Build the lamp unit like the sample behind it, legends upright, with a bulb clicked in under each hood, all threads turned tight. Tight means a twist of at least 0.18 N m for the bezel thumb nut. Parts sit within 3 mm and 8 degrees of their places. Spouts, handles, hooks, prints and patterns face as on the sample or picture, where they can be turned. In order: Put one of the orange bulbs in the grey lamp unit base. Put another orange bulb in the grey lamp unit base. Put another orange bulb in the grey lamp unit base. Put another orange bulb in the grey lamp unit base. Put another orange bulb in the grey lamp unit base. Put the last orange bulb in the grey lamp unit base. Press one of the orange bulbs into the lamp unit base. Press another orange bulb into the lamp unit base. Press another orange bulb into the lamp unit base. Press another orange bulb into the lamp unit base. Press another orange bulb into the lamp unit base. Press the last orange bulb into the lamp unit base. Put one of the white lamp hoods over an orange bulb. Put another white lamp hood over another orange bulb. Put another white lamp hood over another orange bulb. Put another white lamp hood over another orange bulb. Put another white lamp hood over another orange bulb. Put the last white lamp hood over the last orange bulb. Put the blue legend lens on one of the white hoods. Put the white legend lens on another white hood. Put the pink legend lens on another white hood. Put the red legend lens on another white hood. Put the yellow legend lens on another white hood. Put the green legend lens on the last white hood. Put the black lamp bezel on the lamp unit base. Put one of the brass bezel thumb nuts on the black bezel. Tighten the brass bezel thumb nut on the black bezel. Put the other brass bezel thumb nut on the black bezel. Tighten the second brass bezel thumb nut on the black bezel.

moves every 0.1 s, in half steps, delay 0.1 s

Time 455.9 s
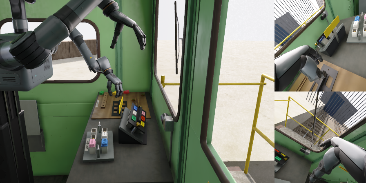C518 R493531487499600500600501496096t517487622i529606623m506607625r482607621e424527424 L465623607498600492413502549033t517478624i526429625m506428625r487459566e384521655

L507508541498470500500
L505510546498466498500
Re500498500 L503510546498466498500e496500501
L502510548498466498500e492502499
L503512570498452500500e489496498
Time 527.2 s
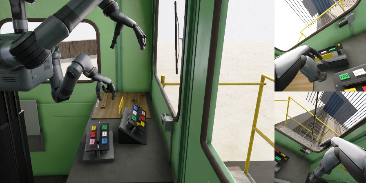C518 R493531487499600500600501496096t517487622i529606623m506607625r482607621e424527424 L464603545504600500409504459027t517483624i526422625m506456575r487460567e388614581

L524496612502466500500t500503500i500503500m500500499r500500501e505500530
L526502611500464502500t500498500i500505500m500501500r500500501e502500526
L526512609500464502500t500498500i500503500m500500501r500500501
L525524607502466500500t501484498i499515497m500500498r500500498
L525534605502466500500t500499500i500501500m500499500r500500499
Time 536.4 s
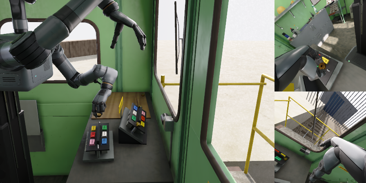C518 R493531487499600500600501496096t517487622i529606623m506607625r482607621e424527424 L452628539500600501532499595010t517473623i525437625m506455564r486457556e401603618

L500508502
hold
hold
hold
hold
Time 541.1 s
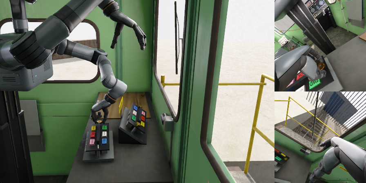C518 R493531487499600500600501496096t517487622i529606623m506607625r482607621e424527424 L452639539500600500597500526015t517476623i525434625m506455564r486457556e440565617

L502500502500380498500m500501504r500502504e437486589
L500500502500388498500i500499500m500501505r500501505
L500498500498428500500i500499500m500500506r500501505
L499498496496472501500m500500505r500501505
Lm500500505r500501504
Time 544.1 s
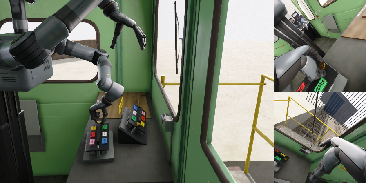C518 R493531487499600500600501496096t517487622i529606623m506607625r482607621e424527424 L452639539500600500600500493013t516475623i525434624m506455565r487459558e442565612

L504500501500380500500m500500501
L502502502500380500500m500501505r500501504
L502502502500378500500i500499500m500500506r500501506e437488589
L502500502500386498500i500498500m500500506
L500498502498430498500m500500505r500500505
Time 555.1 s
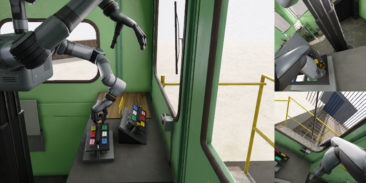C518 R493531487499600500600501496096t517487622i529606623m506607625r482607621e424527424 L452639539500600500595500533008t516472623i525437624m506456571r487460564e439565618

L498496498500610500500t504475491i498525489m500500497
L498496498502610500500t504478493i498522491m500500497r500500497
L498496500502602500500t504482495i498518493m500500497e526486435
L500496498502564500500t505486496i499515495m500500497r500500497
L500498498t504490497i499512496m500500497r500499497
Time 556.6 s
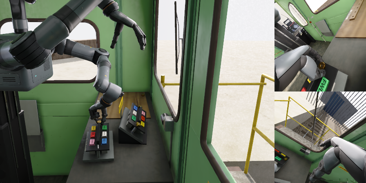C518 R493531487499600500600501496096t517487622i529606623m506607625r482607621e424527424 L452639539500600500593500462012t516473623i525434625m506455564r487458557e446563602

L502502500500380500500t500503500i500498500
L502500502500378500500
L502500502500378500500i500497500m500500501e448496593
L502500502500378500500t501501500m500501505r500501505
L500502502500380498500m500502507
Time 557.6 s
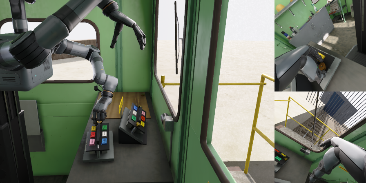C518 R493531487499600500600501496096t517487622i529606623m506607625r482607621e424527424 L453639539500600500531500595017t517477623i526430625m506456574r487460566e426563636

Lm500500501
hold
L496500503
hold
hold
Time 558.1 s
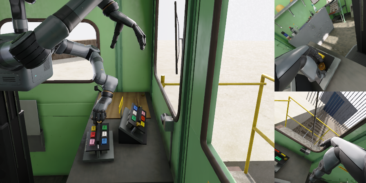C518 R493531487499600500600501496096t517487622i529606623m506607625r482607621e424527424 L453639539500600500532501595017t517477623i526430625m506456575r487460566e426563636

hold
Lt500496501i500506500
L500500500502504500500
L500500500500522500500t500496500
L498500498500546500500t500497499i499504499
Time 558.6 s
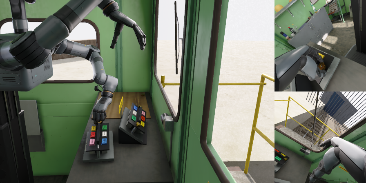C518 R493531487499600500600501496096t517487622i529606623m506607625r482607621e424527424 L453639539500600500538500593012t517475624i525435625m506456575r487460566e427563635

L498500498500576500500t501490497i499510496m500500497r500500498
L497498496500598500500t501485496i499515494r500500497e556502432
L499498496500606500500t502482495i499517493m500500497
L498498498500608500500t502476491i498522490m500500497r500500497
L498496498500610500500t503474490i498524489m500500497r500500497
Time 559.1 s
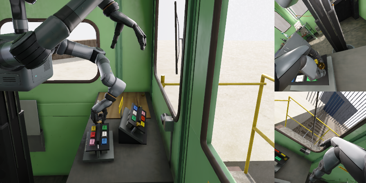C518 R493531487499600500600501496096t517487622i529606623m506607625r482607621e424527424 L452640539500600500591500542009t517472623i525438624m506456572r487460563e437564622

L498496498500610502500t503473491i498525489m500500497e541492414
L495496497500610500500m500500497r500500497
L496496499502602500500t505475492i498524490m500500497
L495496497502566500500t505479493i499521492m500500497r500499497
L495496497500526500500t505484495i499516494m500500497
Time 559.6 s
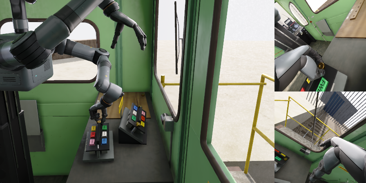C518 R493531487499600500600501496096t517487622i529606623m506607625r482607621e424527424 L452640539499600500586501449008t516472623i525438624m506456566r487459559e446563601

Lt503488497i499512496m500500497r500499498
Lt501492498i499508497m500499498r500499499
Lt501495499i500505498
L498498498502496498500t501498500i500502500m500500501
L498498498502484498500t500499500i500499500r500501501
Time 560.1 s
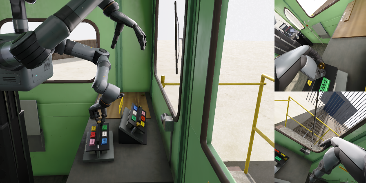C518 R493531487499600500600501496096t517487622i529606623m506607625r482607621e424527424 L452640539499600500585500447010t517473623i525437624m506455564r487458557e446563601

L499498496500444498500t500501500e492502528
L502500498500404500500i500499500
L504500499500384500500t500502500i500498500
L504500501500380500500t500503500i500497500e459504588
L502500502500378500500t500503499
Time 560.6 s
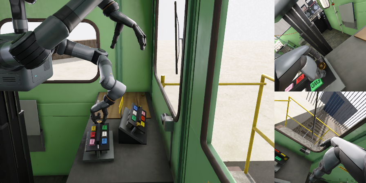C518 R493531487499600500600501496096t517487622i529606623m506607625r482607621e424527424 L452639539500600501599500515014t516475624i525434625m506456565r487459558e443564611

L502500502500378498500t500502500m500501504r500500503
L502500502500380498500i500498500m500500506r500501506e437490589
L502500502498388500500m500501507
L500500502498430500500t500499500m500500506r500500505
L498500500498474498500r500500503
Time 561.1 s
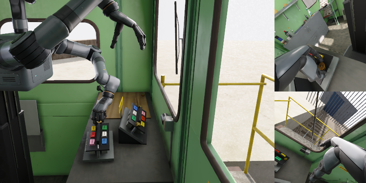C518 R493531487499600500600501496096t517487622i529606623m506607625r482607621e424527424 L453639539499600500533500594017t516478623i526431625m506457572r487460564e427562636

Lm500499503r500500503
L502500498500500500500
L500500500
Lt501498500i500503500
Lt500495500i499505500
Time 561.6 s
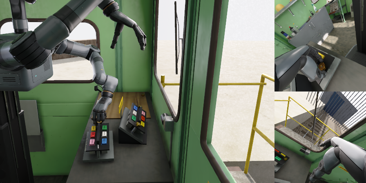C518 R493531487499600500600501496096t517487622i529606623m506607625r482607621e424527424 L453639539500600500531500595017t516477623i526430625m506456575r487460567e426562636

L500500502500504500500
L500500500500522500500t501500500i500501500
L500500498500546500500t501490498i499510497m500500498r500500499
L499500496500576500500t502479494i498521492m500500497r500500497e545502450
L497500496500598500500t503473490i498526488
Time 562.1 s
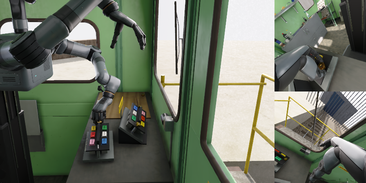C518 R493531487499600500600500496096t517487622i529606623m506607625r482607621e424527424 L453639539500600500560500580009t517472623i525437624m506456573r487460566e431563630

L498498498500608500500t503473490i498526488m500500497r500500497
L498498498500608500500t504472489m500500497r500500497
L498498498500608500500t506469488i498529486m500500497r500500497e547496415
L496498499500610500500t506473490i498526488m500500497r500500497
L496498499502610500500t506477492i498523491m500500497r500500497
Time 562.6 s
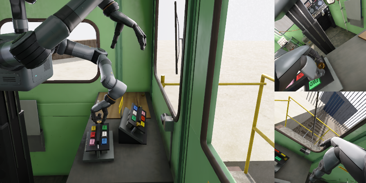C518 R493531487499600500600501496096t517487622i529606623m506607625r482607621e424527424 L452640539500600499600500493007t514471623i525438624m506456569r487460561e443564610

L496498499502602500500t506481494i499518493m500500497
L498496498502566500500t505485496i499514495m500500497r500499497
Lt504489497i499511496m500500497e507490483
L498498500t502492498i499508497
Lt501493498i499507498m500499498r500499499
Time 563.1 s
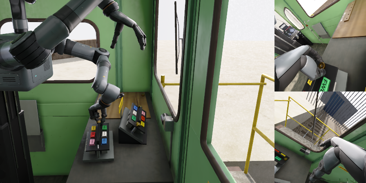C518 R493531487499600500600501496096t517487622i529606623m506607625r482607621e424527424 L452639539500600500585500447009t517472623i525437624m506456564r487459557e447562601

Lt501491498i499509497
L500498500500500500500t502485496i499514495r500499500
L500498500500498500500t501492498i499507498
L498498500500494500500t500501500i500500499m500501501r500501500
L500498500500466500500i500499500r500501500
L500500498500422500500t500502500i500498500
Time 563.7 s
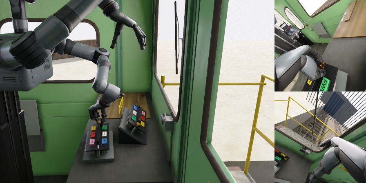C518 R493531487499600500600501496096t517487622i529606623m506607625r482607621e424527424 L452639539500600500586500448010t517473623i525436624m506455563r487458557e447562601

L502500498500392500500t500502500i500498500e476506567
L502500500500382500500t501502500i500498500
L502500502500380500500t501502500
L502500502500378500500i500498500m500500502r500500502
L502500502500378498500t500501500m500500506r500501505e440490593
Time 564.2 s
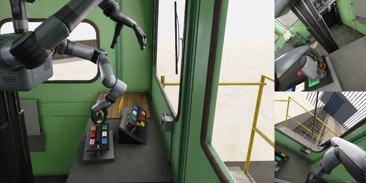C518 R493531487499600500600501496096t517487622i529606623m506607625r482607621e424527424 L452639539500600501588500547015t517476623i525433624m506456564r487459557e436564623

L503502504500380498500i500498500m500500506r500500507
L500500502498406500500m500500506r500501506
L498498498496454501500m500500505r500500505
Lm500500504
L502502500500498500500
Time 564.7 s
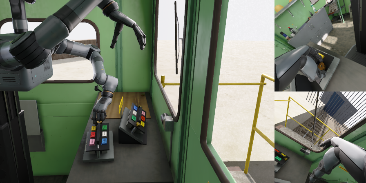C518 R493531487499600500600500496096t517487622i529606623m506607625r482607621e424527424 L453639539500600500532500595017t517477623i526431624m506456572r487460565e427562636

hold
hold
Lt500496500i500503500
L498500502500506500500
L500500500500524500500
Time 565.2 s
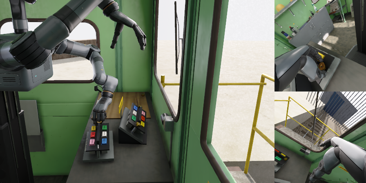C518 R493531487499600500600501496096t517487622i529606623m506607625r482607621e424527424 L453639539500600500531500595016t517476623i526431624m506456574r487460566e426562636

L500500498500546500500t500502500i500503500
L497500496500574500500t500495499i500504499
L497498496500598500500t502478493i499519493m500500498r500500498e554504433
L498498498500608500500t504461483i497534482m500500497r500500497
L498498498500610500500t507452474i496543472
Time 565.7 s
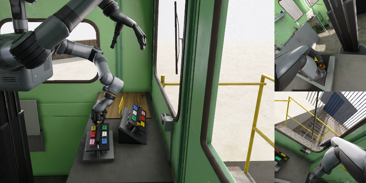C518 R493531487499600500600501496096t517487622i529606623m506607625r482607621e424527424 L452640539500600500581500559009t517472623i525436624m506456573r487459565e437564622

L496496499500610500500t508455475i496541473m500500497r500500497e545498416
L495496497500610500500t511457477i497540475m500500497r500500497
L495496495502610500500t513462482i497535480m500500497
L495496495502602500500t514469487i498529486m500500497r500500497e526486433
L493496497500564500500t513475491i498523490m500500497
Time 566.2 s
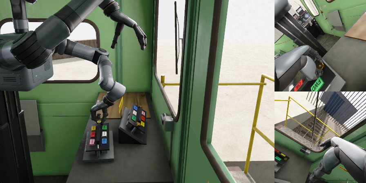C518 R494531487499600500600501496096t517487622i529606623m506607625r482607621e424527424 L452640540500600500596500473005t509469622i525438623m506456569r487459561e445563606

L495496497500526500500t512482495i499517494m500500497r500499497
Lt508489498i499511497m500500497r500499497
Lt506492498i499508498m500500497
L498498500t503494499i499505499r500499498
Lt502495499i499504499m500499499r500499500
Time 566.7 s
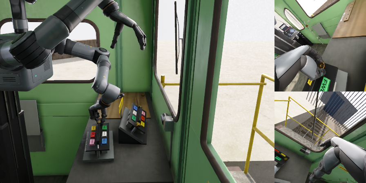C518 R493531487499600500600501496096t517487622i529606623m506607625r482607621e424527424 L452639539499600500584501446009t518472623i525436625m506456564r487458557e447562601

L500498500500496498500t501497499i500502499
L500500500500494498500t500499500i500501500m500500501r500501501
L500500500500466500500t500501500i500500499
L500500498500422500500t500501500i500499500
L502500500500392500500t500502500i500498500
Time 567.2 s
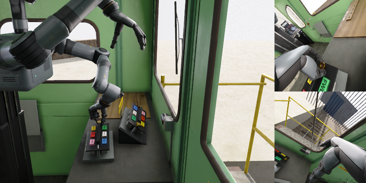C518 R493531487499600500600501496096t517487622i529606623m506607625r482607621e424527424 L452639539500600500590500456011t517473624i525435625m506455564r487458557e446562602

L502500502500380500500t500502500i500497500e467504582
L502500502500378500500t500503500i500497500
L502500502500378500500t500503500i500498500m500500502r500500501
L502500502500380500500t500502500m500501505r500501505
L502502502500380500500m500501507e437484585
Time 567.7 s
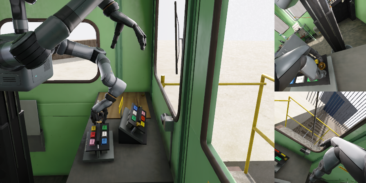C518 R493531487499600500600501496096t517487622i529606623m506607625r482607621e424527424 L453640539500600501582499557017t517477624i526431625m506456565r487459557e437564623

L500500500498406500500m500500507r500501506
L498498500498452498500i500499500m500500505r500500505
Lt500499500
Lm500500502
L502500498r500500501
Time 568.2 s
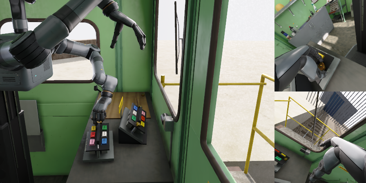C518 R493531487499600500600500496096t517487622i529606623m506607625r482607621e424527424 L453639539500600500531500595017t517478624i526430625m506457574r487460566e427561636

Lt500495500i500504500
hold
L498500502500514500500i500504500
L498500500500534500500t500496499i500503499
L500500498500560500500t502481494i499517494m500500498r500500498
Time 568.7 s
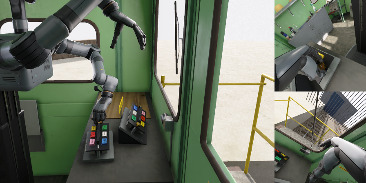C518 R493531487499600500600501496096t517487622i529606623m506607625r482607621e424527424 L453639539500600500535500594012t517474624i525434625m506456575r487460566e427561636

L499500496500588500500t504468487i498529486m500500497r500500497
L497498496500604502500t505461482i497535481
L497498496500610502500t506460480i497537479m500500497r500500497e557502414
L497498496500610500500t507460480m500500497r500500497
L497496494500610500500t509463483i497533482m500500497
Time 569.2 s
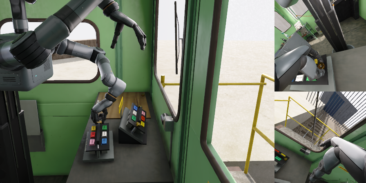C518 R493531487499600500600501496096t517487622i529606623m506607625r482607621e424527424 L452640540500600500594500533006t513470622i525438623m506456571r487460563e441563616

L495496495500610500500t510469487i498529486m500500497r500500497
L495496495500610500500t510474491i498523491m500500497e529488426
L495496497500586500500t509481494i499517494m500500497r500499497
L496498499502544500500t507486496i499512496m500500497
L496498499t504491498i499509497m500500497r500499498
